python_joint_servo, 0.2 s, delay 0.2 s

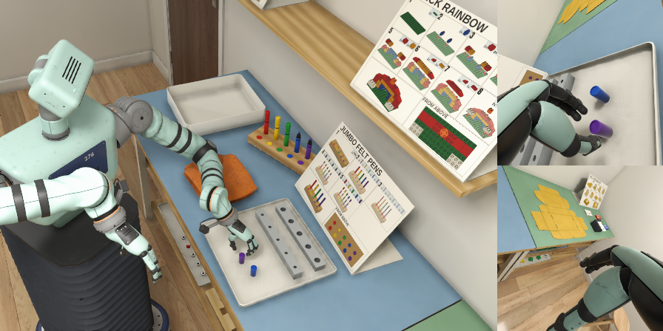R joints 139 71 -104 115 -110 81 -131, 478 -145 1187, 0 0 -100, 100 0 0, 81, tips 13 -10 103, 18 89 104, 3 90 105. L joints 27 43 -28 118 51 -109 95, 478 242 842, 0 0 -100, -96 -28 0, 32, tips 12 -17 104, 18 -62 105, 4 -62 105. Torso joints 246. Base. Camera 1005 -553 2064, -41 62 -67, 81 58 5
right.servo_j([2.420, 1.233, -1.811, 2.002, -1.915, 1.411, -2.291])
right.gripper.move(0.081)
right.move_thumb(0.013, -0.010, 0.103)
right.move_index(0.018, 0.089, 0.104)
right.move_middle(0.003, 0.090, 0.105)
left.servo_j([0.468, 0.751, -0.494, 2.058, 0.898, -1.899, 1.664])
left.gripper.move(0.032)
left.move_thumb(0.012, -0.017, 0.104)
left.move_index(0.018, -0.062, 0.105)
left.move_middle(0.004, -0.062, 0.105)
torso.move(0.246)
base.move(0.000, 0.000, 0.000)

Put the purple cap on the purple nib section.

left.servo_j([0.455, 0.747, -0.513, 2.027, 0.850, -1.840, 1.642])
left.move_thumb(0.012, -0.018, 0.104)
